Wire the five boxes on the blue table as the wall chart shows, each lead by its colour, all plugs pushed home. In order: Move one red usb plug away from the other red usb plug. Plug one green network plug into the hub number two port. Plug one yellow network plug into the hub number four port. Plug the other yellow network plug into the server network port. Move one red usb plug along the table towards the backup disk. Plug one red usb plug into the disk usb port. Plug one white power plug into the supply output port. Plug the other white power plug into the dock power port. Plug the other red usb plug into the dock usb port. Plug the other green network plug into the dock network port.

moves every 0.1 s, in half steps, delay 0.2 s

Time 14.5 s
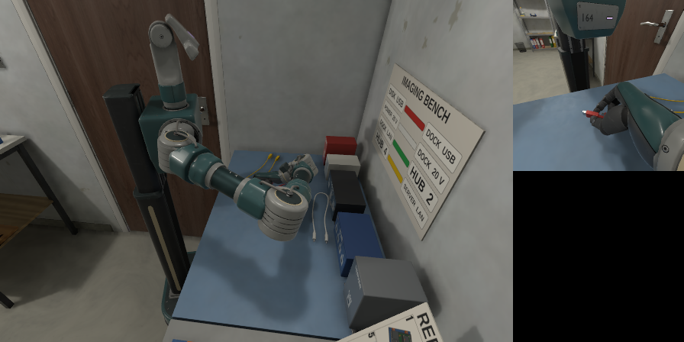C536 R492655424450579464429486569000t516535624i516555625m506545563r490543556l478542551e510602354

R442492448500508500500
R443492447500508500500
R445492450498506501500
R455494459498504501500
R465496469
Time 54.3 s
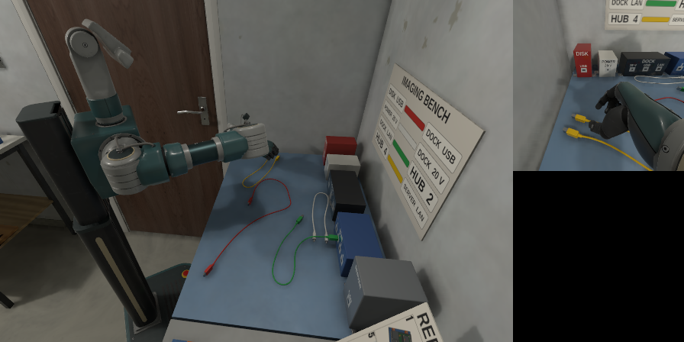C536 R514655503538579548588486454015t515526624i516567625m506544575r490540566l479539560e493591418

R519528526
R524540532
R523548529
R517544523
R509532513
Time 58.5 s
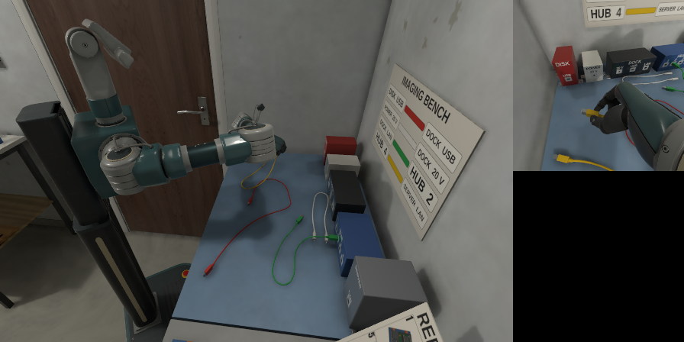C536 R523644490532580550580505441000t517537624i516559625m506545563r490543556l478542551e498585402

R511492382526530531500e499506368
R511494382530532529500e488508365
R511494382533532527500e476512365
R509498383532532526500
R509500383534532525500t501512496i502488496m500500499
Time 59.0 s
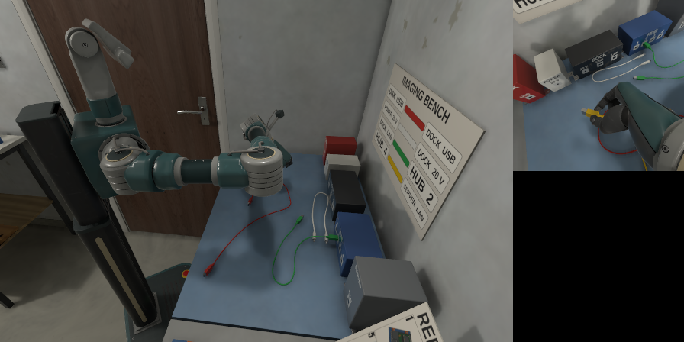C536 R527640460526575560558538428000t517537624i516558625m506545563r490543556l478542551e500585369

R508502386537532521500t500507498i501493498
R508502386538532520500
R508504386539532517500t501507498i501492497
R508506386538532516500
R507508384539532513500
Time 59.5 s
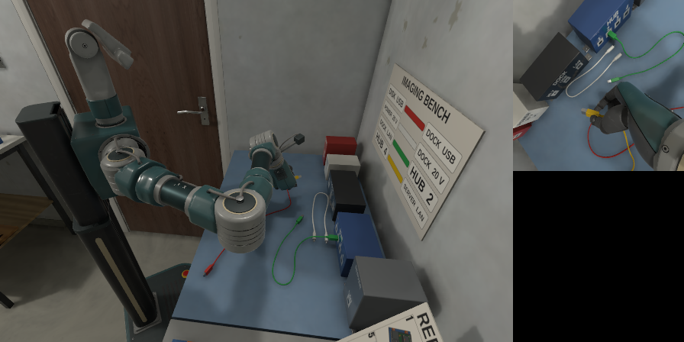C536 R530640432532560574527569433001t517537624i516559625m506545562r490543556l478542551e487590336

R507510384540532510500
R507510384541530507500
R507514384540528506500
R507518384536528503500
R508522386533526502500e408494457
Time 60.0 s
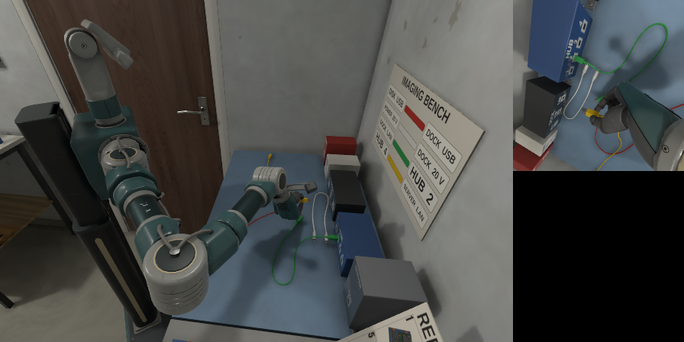C536 R533641403548537580503590456001t517536624i516559625m506545562r490543556l478542551e462592310

R511528391532524501500e423498467
R517544397530522500500e445502478
R521556409526520497500t500509497e472502490
R525568434519516497500
R524566460511510499500t500508498
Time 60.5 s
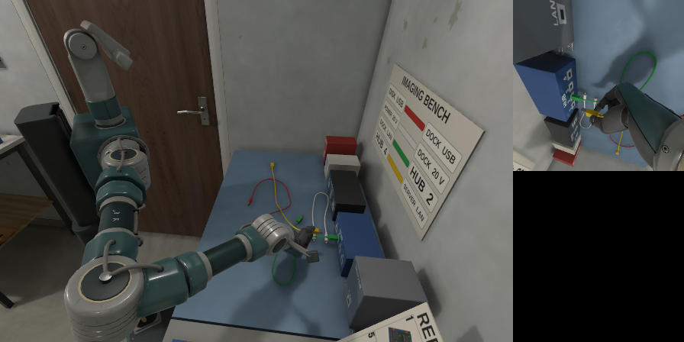C536 R537647374565515575494599485001t517536624i516559625m506545562r490543556l478542551e441591301

R516546484504504500500t500508497i501491497
R507522496i501492498
hold
R497498504
hold
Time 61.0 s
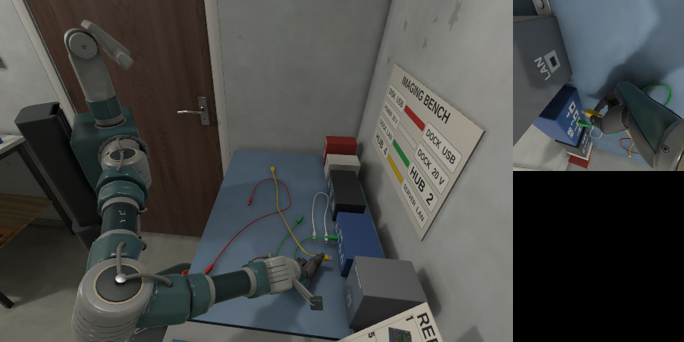C536 R543660364570507571495600495001t517536624i516559625m506545562r490543556l478542551e443593301

hold
hold
hold
R496496505
hold
hold
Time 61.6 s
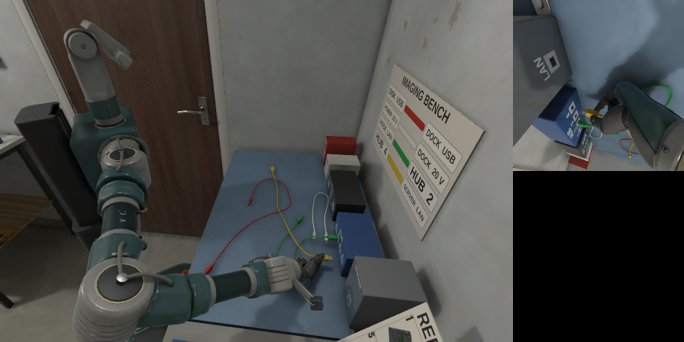C536 R543660364570508571494600495001t517537624i516559626m506545562r490543556l478542551e444592301

hold
R504498503497500499500
R508500502495498498500t500507498
R517500502491496500500
R522502502489496501500
R519500501492498502500
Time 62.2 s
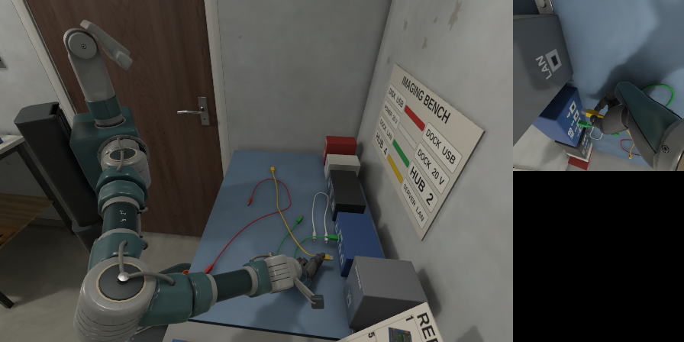C536 R544660364570508571495600493001t517537624i516559626m506545562r490543556l478542551e445592302

R510498501
R503496501
hold
hold
hold
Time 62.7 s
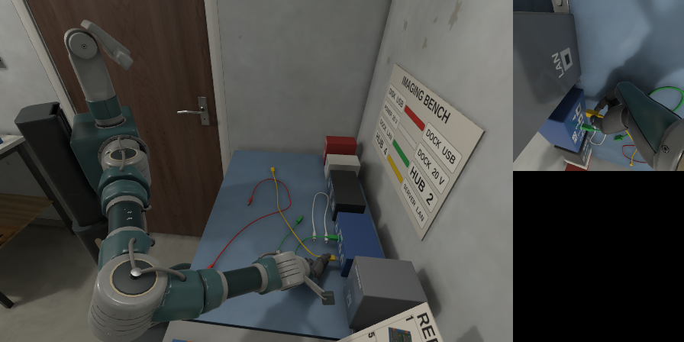C536 R548661364569513572494599488001t517536624i516559625m506545562r490543556l478542551e448592303

R498500501500498500500
R502500499
R504500500501498497500
R504498500
R505498502500500500500
R505498502
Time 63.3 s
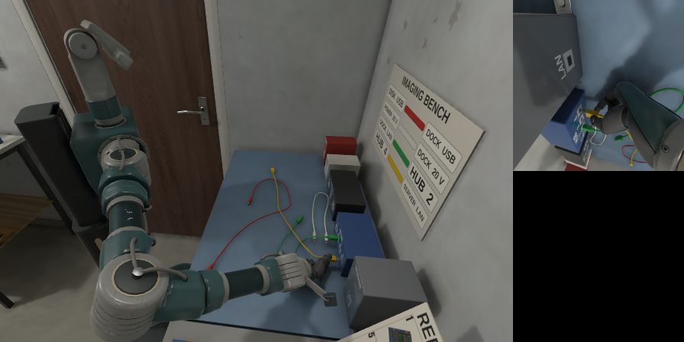C536 R548661364568513572494599488001t517536624i516559625m506545562r490543556l478542551e449593303

R505498502
R504496500
R507496501
R510496501t503509497i502490496
Rt503511497i502488496
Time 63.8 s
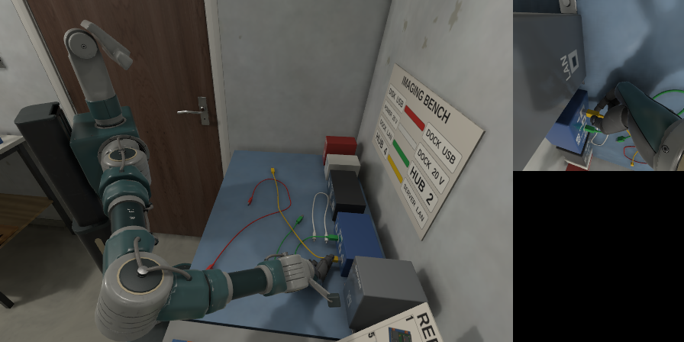C536 R550661363568513572494599488001t516536624i516559625m506545562r490543556l478542551e450593304

Rt503513496i502486495
Rt502511497i502488496
Rt502513496i502486495
Rt503515495i503484494
Rt504524490i505476489m500500501
R500496500t505531484i507469483
R502496499t505531484i507468483
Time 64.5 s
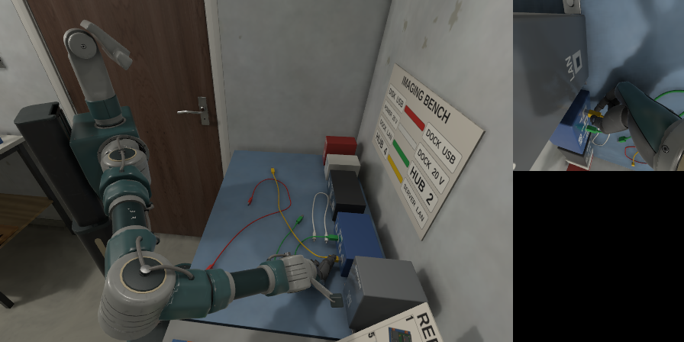C536 R551661363568512572494599488000t517537624i516558625m506545562r490543556l478542551e451593304

R504496500503500501500t505531484
R507496501504500503500
R510494501
R510494501502502504500
R510494501504502503500
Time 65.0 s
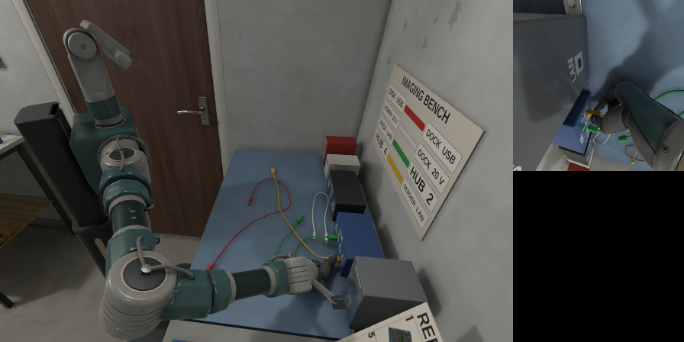C536 R552661363567512573493599490000t517538624i516558625m506545563r490543556l478542551e452593305

R512494500504502503500
R514494501
R516494500504502503500
R519494501
R521492500504502503500
